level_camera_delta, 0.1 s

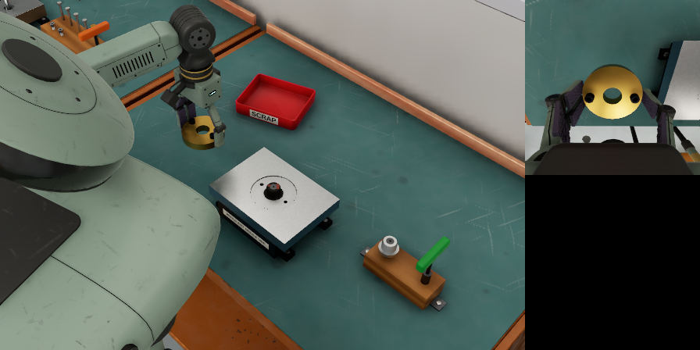R -132 904 1005, 0 100 -1, 71 -1 -70, 89. Base. Camera 1006, 0 72 69, 100 1 0

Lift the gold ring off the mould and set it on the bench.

R499540501500500500491 B500500500
